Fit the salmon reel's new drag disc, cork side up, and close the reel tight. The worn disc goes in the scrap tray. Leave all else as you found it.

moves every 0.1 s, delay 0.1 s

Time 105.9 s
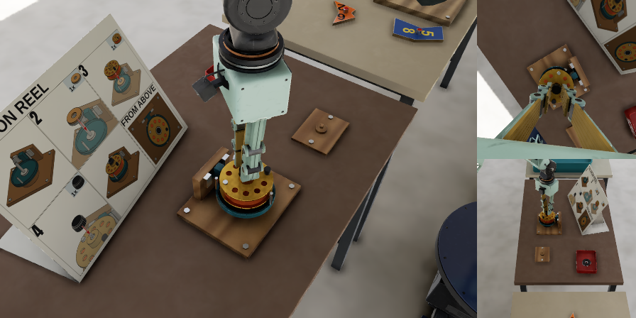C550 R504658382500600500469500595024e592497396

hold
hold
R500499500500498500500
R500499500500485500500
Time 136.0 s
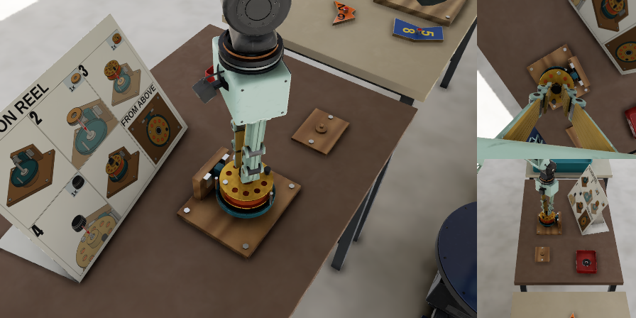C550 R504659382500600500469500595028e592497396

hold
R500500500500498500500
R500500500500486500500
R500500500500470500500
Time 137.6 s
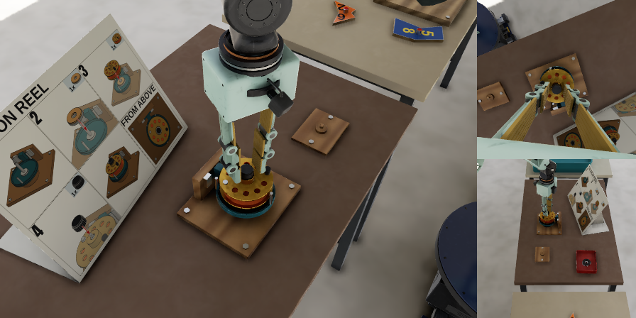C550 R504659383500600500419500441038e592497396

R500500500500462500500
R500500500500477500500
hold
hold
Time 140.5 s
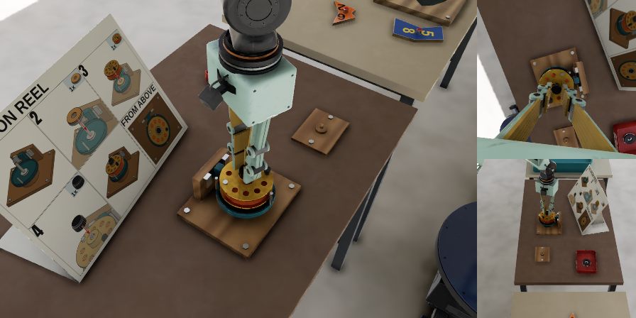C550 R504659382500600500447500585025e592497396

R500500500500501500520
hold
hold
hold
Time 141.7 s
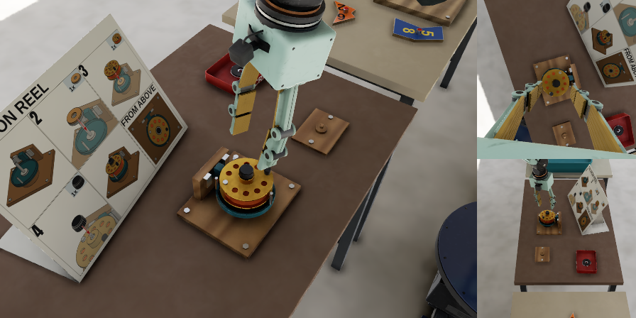C550 R508641383482598497448493585080e606481398

R522474503498500509500
R513487502499500504500
R506496501500500501500
hold
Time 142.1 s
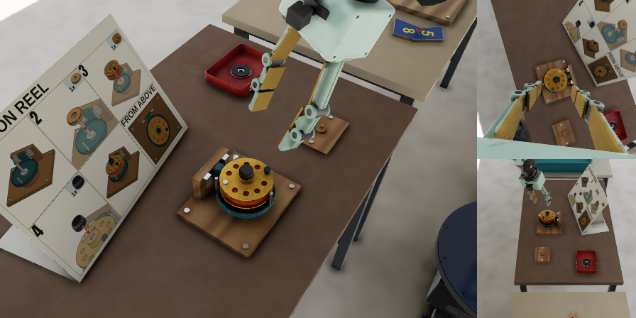C550 R516631384468595495450488586080e623466400

hold
hold
hold
R500500500
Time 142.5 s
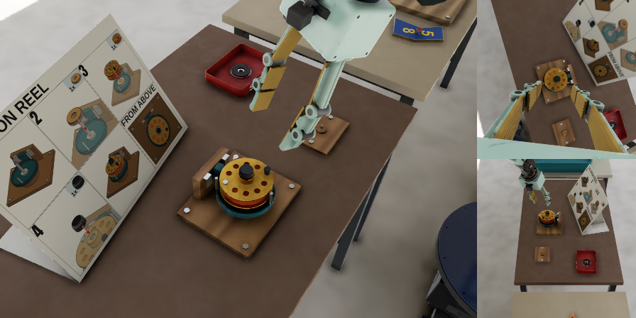C550 R516631384469595495450488586080e623466400

hold
hold
hold
hold
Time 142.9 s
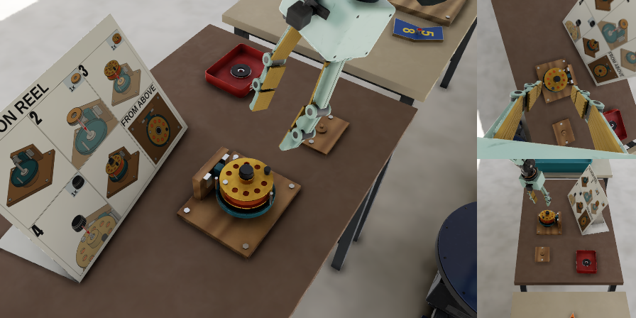C550 R516631384469595495450488586080e623466400

hold
hold
hold
hold
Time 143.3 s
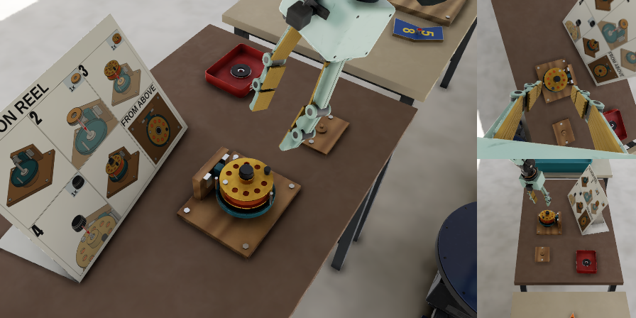C550 R516631384469595495450488586080e623466400

done
